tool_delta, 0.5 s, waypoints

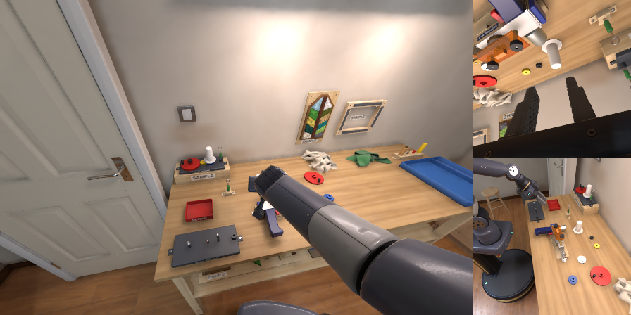R 100 435 412, 7 74 67, -100 1 9, 35. Base. Camera 1501, 0 59 81, 100 0 0

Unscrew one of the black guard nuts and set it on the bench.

R476469536509523590500
